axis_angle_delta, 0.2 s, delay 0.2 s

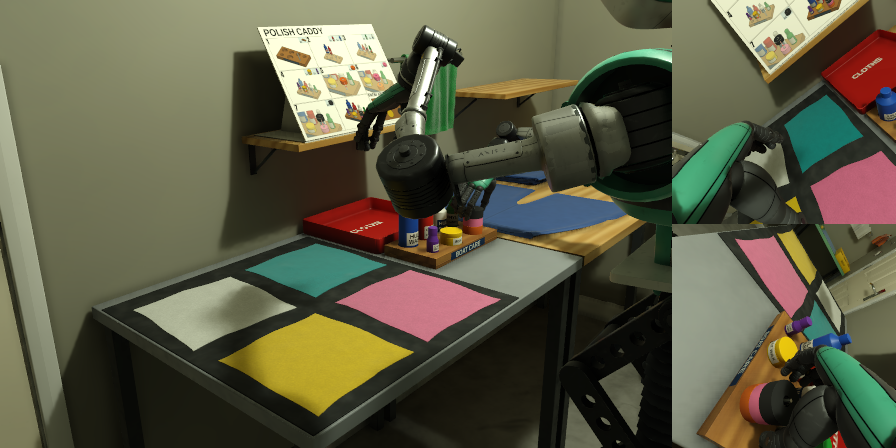R 576 -343 890, 26 -1 -97, 1 100 -1, 71, tips 15 4 124, 21 89 126, 4 89 126, -13 90 121, -27 94 107. L 522 85 1136, 0 0 -100, -100 0 0, 96, tips 15 12 123, 21 -106 124, 4 -106 125, -12 -107 122, -28 -104 102. Base. Camera -217 1057 1365, 65 -70 -30, -74 -67 -3

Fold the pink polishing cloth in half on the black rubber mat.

right position: 0.0 0.0 0.2; gripper: 7.1; thumb: 0.0 0.1 0.0; index: 0.0 0.0 0.0; middle: 0.0 0.0 0.0; ring: 0.0 0.0 0.0; little: -0.1 -0.3 0.1
left position: 0.0 0.0 0.0; middle: 0.0 0.1 0.0; ring: 0.0 0.1 0.0
base: 0.0 0.0 0.0
